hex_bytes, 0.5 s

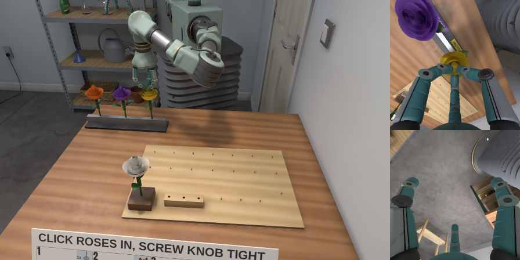R -444 328 1654, 0 100 0, 34 0 -94, 142, tips 0 -82 147, 71 41 147, -71 41 147. L -188 470 959, -1 100 8, 18 -8 98, 9, tips 0 12 145, 11 -6 145, -11 -7 145. Base. Camera 672, 0 58 81, 100 0 0

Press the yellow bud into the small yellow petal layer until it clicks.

8067FF7FE8008008000008008008008008008008008008007F18047FF800800800FFF800800800800800800800800800800800800
